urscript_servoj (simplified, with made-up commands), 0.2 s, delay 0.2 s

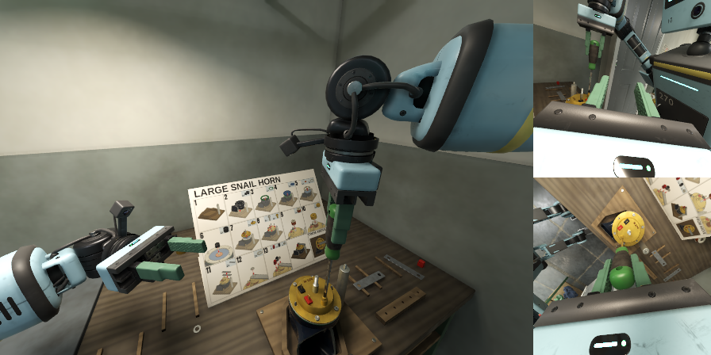R joints 158 26 -104 90 -56 94 -23, 486 -115 281, 1 1 -100, 100 -9 1, 31. L joints 100 55 -72 101 1 64 -92, 454 124 248, -30 -93 20, -95 30 0, 46. Torso joints 375. Base. Camera 218 0 468, 94 0 -34, 0 -100 0
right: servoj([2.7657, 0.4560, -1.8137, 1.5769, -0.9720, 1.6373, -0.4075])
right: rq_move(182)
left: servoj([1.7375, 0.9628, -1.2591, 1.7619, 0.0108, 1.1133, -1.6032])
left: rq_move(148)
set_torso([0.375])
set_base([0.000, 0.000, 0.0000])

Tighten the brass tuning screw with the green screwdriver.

right: servoj([2.8868, 0.4132, -2.0018, 1.5801, -0.8534, 1.5319, 0.4942])
right: rq_move(255)
left: servoj([1.7353, 0.9621, -1.2601, 1.7599, 0.0104, 1.1145, -1.6050])
set_torso([0.376])
set_base([0.000, 0.000, -0.0006])
